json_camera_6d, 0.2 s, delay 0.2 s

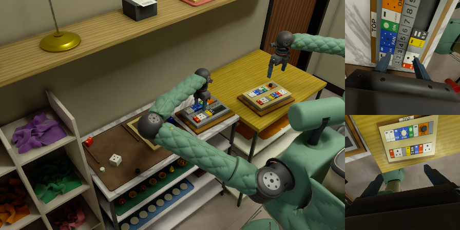R 595 -245 1813, 0 75 66, 81 -39 44, 110. L 161 -54 1839, 0 75 67, 59 53 -60, 59. Base. Camera 2130, 0 -75 -67
{"right": {"position": [0.595, -0.245, 1.813], "rotation": [-0.584, -0.538, 0.607, 0.812, -0.389, 0.436], "gripper": 0.110}, "left": {"position": [0.161, -0.054, 1.839], "rotation": [0.804, -0.398, 0.442, 0.595, 0.534, -0.601], "gripper": 0.059}, "base": [0.000, 0.000, 0.000]}

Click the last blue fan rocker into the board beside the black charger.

{"right": {"position": [0.595, -0.245, 1.813], "rotation": [-0.584, -0.538, 0.608, 0.812, -0.388, 0.437], "gripper": 0.110}, "left": {"position": [0.041, -0.041, 1.828], "rotation": [0.784, -0.414, 0.462, 0.621, 0.520, -0.587], "gripper": 0.059}, "base": [0.000, 0.000, 0.000]}
